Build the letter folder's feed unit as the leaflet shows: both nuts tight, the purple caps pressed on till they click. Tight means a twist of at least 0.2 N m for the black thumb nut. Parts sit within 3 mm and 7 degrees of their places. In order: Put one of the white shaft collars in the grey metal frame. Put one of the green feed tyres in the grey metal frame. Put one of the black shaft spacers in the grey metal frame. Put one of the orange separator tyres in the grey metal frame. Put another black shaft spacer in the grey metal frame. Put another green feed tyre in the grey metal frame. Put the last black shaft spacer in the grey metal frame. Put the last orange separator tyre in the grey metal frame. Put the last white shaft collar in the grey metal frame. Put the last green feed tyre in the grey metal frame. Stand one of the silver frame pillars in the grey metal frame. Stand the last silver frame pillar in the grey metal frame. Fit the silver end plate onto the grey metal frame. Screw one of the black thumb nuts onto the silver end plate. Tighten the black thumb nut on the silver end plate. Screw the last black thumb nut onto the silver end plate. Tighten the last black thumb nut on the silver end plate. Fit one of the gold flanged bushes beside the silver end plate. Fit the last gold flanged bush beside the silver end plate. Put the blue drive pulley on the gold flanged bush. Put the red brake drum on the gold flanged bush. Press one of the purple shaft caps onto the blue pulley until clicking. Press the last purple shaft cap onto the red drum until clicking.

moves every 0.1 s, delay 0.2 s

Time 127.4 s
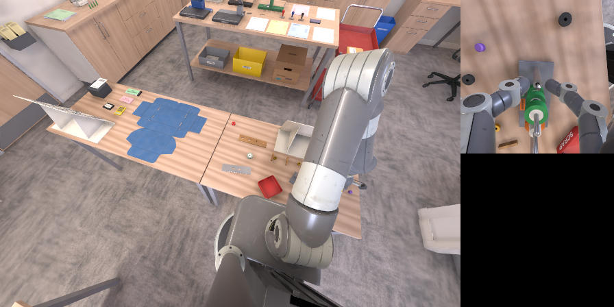C562 R624703308509599489437497422022t500476676i530624657m500522678r470624658e559554321

R500500500
hold
hold
Rt500490504m500510503
Rt500470507m500532506
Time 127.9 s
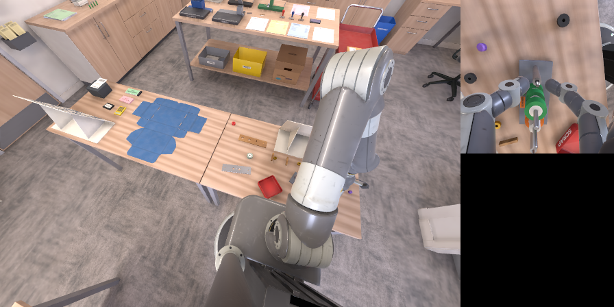C562 R624702308508599489437497422022t500476676i530624657m500522678r470624657e559554321

Rt500445504m500552503
Rt500445498m500551497
Rt500457493m500538494
Rt500477493
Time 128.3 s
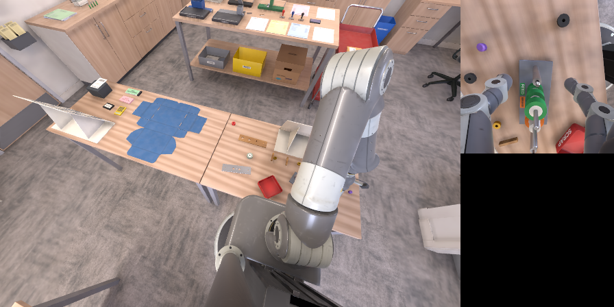C562 R624702308508599489437497422117t500430683i530624657m500570683r470624657e559554321

Rm500509497
hold
R498499500t500502499m500497499
R491495503500499500500t500510499m500488500
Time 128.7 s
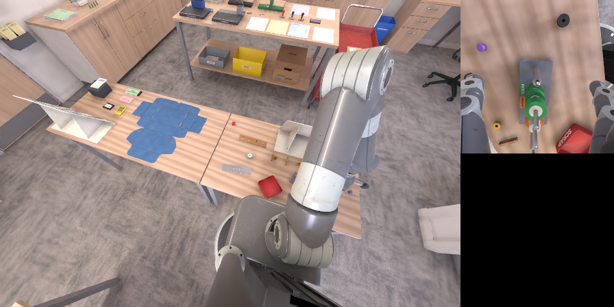C562 R624702308508599489437497422153t500409677i530624657m500590678r470624657e559554321

R481489506500497501500t500511499m500488500
R467482511501495501500t500510499m500489499
R455478515501494501500t500508500m500489500
R447482516501494501500t500507500m500488500
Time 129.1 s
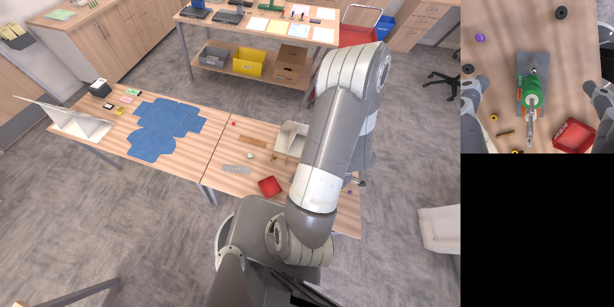C562 R615697311508599490441497419133t500420676i530624657m500576678r470624657e550549318

R444491518501493502500t500507500m500488500
R444503518501493502500t500507500m500488500
R444513518501493502500t500507500m500488500e475498493
R444517519501493502500t500508500m500488500e478501497
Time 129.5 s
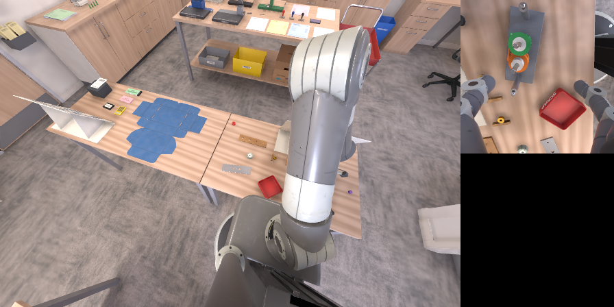C562 R591693319507599493449498414110t500428676i530624657m500561678r470624657e532542310

R444517518501492502500t500509500m500488499
R443517518501492502500t500509500m500488493
R443517518502493502500t500510499m500488487
R444517519502493503500t500510499m500495492
